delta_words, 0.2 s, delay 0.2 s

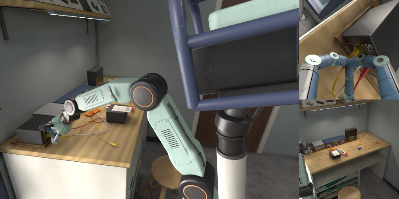R -429 526 718, -59 78 20, -23 -41 88, 0, tips 0 -10 133, 4 2 130, -8 5 134. Base. Camera 569, 3 39 92, 100 -7 0

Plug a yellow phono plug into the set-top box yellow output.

R right 4 down 1 near 1 open 2t500515489i486492487m519488482 B500500500
